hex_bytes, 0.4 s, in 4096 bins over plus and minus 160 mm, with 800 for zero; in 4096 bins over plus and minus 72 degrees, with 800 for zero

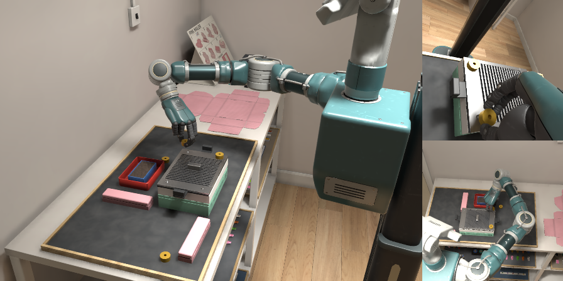R -71 607 1118, 0 100 0, 64 0 -76, 18, tips 15 31 124, 24 63 125, 6 63 125, -10 42 56, -22 42 51. Base. Camera 743, 1 48 88, 100 -2 0

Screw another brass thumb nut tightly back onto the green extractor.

81C8538847F67FF774F80800800800800800800800800800800800800800800800800800800
